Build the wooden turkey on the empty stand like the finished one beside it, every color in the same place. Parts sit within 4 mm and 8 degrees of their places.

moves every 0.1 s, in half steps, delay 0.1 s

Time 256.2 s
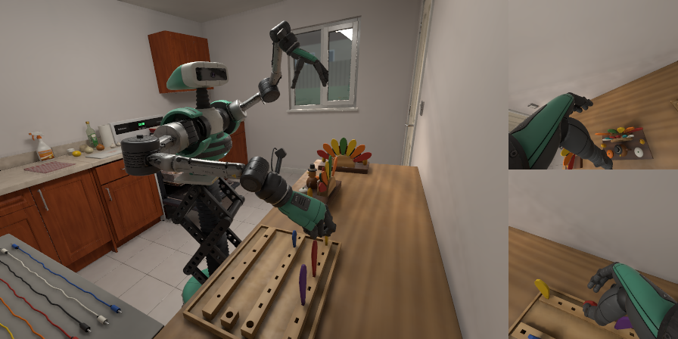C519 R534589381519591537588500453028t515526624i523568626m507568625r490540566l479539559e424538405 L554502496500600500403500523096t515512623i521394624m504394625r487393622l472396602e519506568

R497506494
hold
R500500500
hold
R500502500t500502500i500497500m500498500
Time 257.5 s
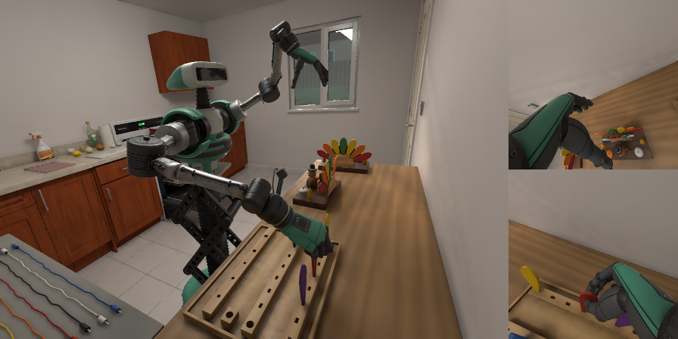C519 R534601379520592535588499453009t515533624i523556625m507558625r490540566l479539559e426539404 L554502496500600500403500523096t515512623i521394624m504394625r487393622l472396602e519506568

Rt500504500i500496500m500495500
Rt500504500i500497500m500495500
Rt500504499i500498499m500498499
Rt501514495i498494497m499495497r500500498l500501498
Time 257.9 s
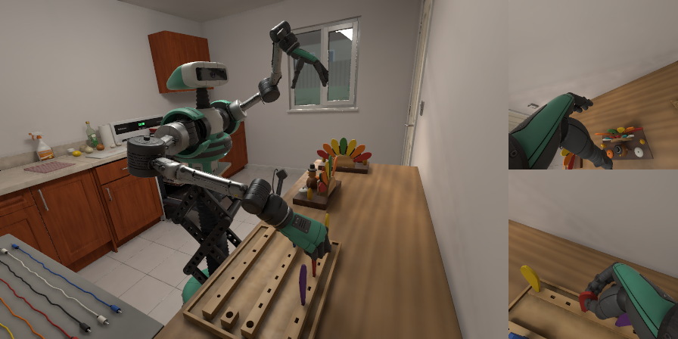C519 R534601379520592535588499453003t515535625i524552626m507553626r490540566l479539559e427539404 L554502496500600500403500523096t515512623i521394624m504394625r487393622l472396602e519506568

Rt502523490i497490495m499491494r500500497l501500497
R500498500t503524490i497488495m499490494l501501497
R500482502t503524490i497487495m499489494r500500497l501501497
R500466504t503523490r500500497
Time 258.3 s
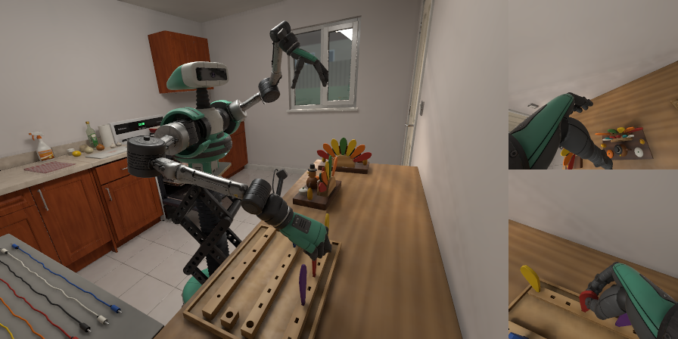C519 R534601379519592535588499453001t515537624i523552625m507553625r490540563l479539556e427539404 L554502496500600500403500523096t515512623i521394624m504394625r487393622l472396602e519506568

R504456514498500502500l500500498
R508452529493500505500r500500497l500500498
R519458558485500508500
R528464583479502511500r500501497l500501498
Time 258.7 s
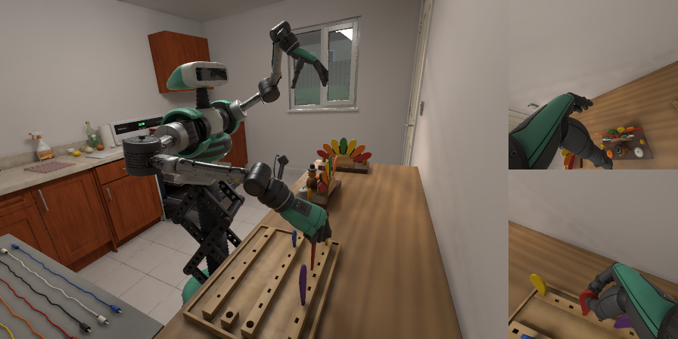C519 R535592383518593532588500453000t515537624i522552626m507553625r490540560l479540553e425538405 L554502496500600500403500523096t515512623i521394624m504394625r487393622l472396602e519506568

R534470599473502513500
R537472602471502514500
R537478602473500513500r500501499l500501499e554480499
R537484602473500513500e567472504 Le500498500
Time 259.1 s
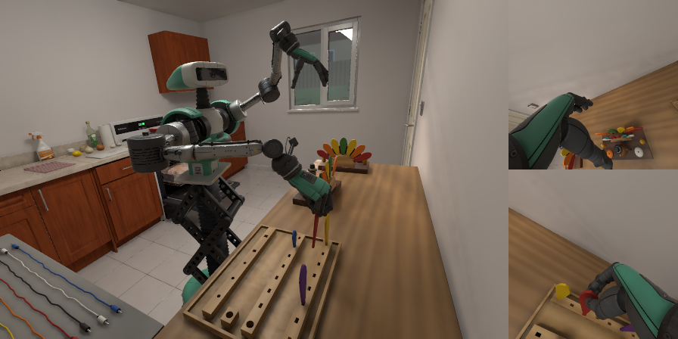C519 R542586403509599514588498452000t515537624i522552626m507553625r490541557l478541552e429536404 L554502496500600500403500523096t515512623i521394624m504394625r487393622l472396602e519506568

R537488602473502513500
R534494599473502513500r499501499
R528494583479500511500
R520498562485500508500
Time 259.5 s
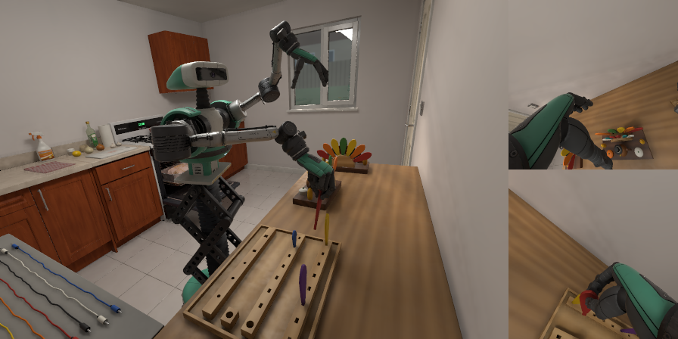C519 R549584423500600495588497452000t515537624i522552626m507553625r490542556l478542551e445531406 L554502496500600500403500523096t515512623i521394624m504394625r487393622l472396602e519506568

R510500533493500505500
hold
R500498498500500500500
hold
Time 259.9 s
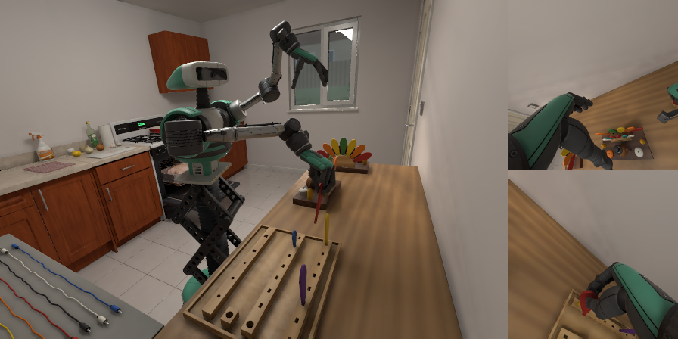C519 R551584429497599490588497452000t515537624i522552626m507553625r490542556l478542551e453529409 L554502496500600500403500523096t515512623i521394624m504394625r487393622l472396602e519506568

hold
hold
B501502500
B502509500
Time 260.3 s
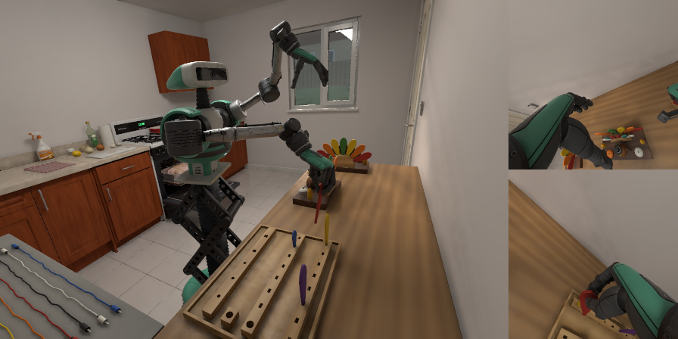C519 R551584429497599490588497452000t515537624i522552626m507553625r490542556l478542551e453529409 L554502496500600500403500523096t515512623i521394624m504394625r487393622l472396602e519506568

B505519500
B507529500
B510538500
B512546500
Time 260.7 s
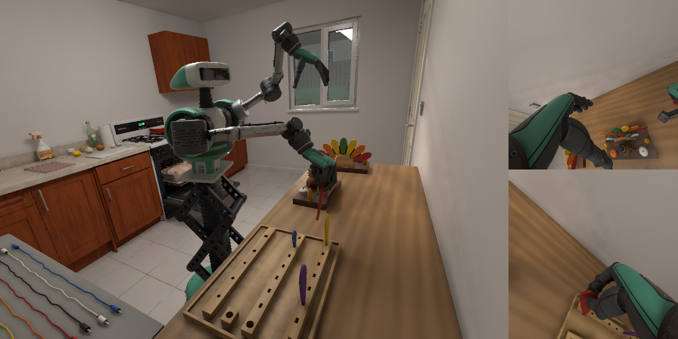C519 R555584436498599490588497452000t515537624i522552626m507553625r490542556l478542551e456529415 L557502503500600500403500523096t515512623i521394624m504394625r487393622l472396602e522506574

B514554499
R500500504 B515559499
B517563500
B518566500
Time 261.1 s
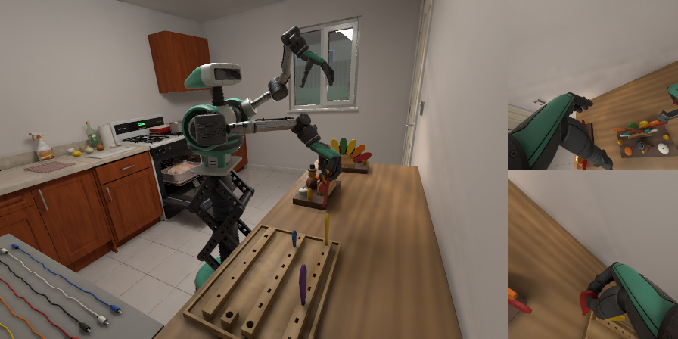C519 R566584458497599490588497452000t515537624i522552626m507553625r490542556l478542551e466529435 L569502525500600500403500523096t515512623i521394624m504394625r487393622l472396602e532506594

B518569500
B517569499
B517567500
B517563500
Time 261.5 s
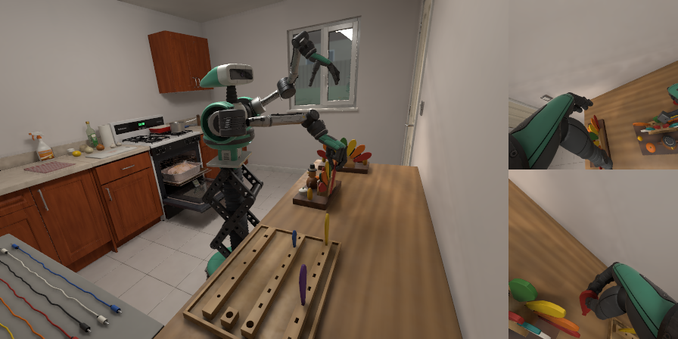C519 R580584485497599490588497452000t515537624i522552626m507553625r490542556l478542551e480529461 L583502552499600500403499523096t515512623i521394624m504394625r487393622l472396602e546506620

B515559500
B514553499
B512546500
B510537500
